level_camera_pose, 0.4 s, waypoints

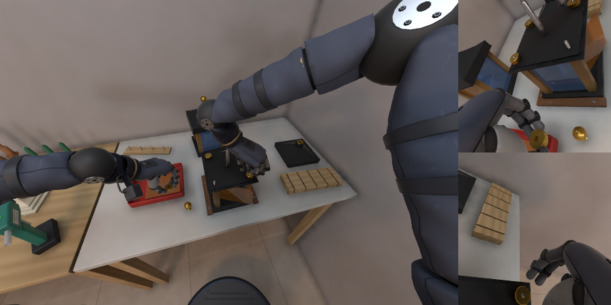R 69 389 316, 1 100 1, 98 -1 -19, 34, tips 15 22 125, 24 71 125, 7 71 126, -10 40 66, -21 39 60. L -198 436 280, 0 100 0, -62 1 -78, 17, tips 15 -31 124, 24 -64 125, 6 -63 125, -10 -43 56, -22 -42 51. Base. Head 0 45. Camera 591, 0 70 71, 100 0 0
R517597329501600501598499481034t500500500i500500500m500500500r500500500l500500500 L450609320500600500438501422017t500500500i500500500m500500500r500500500l500500500 B500500500 E500500

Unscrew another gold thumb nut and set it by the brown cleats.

R517597329500600500598500480034i500499500 L442631313500600501437501422002t501482494i498509497m500508497l501501500
